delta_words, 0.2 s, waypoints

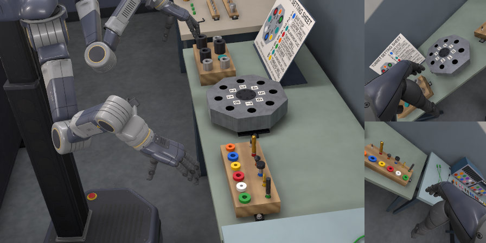R -96 806 900, 0 100 0, 100 0 -4, 96, tips 15 -12 123, 21 106 124, 4 106 125, -13 107 122, -28 104 102. L -73 759 1599, 0 100 0, -100 0 4, 96, tips 15 12 123, 21 -106 124, 4 -106 125, -13 -107 122, -28 -104 102. Base. Camera 1820, -5 58 81, 100 9 0

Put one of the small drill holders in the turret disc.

R right 0 L right 0
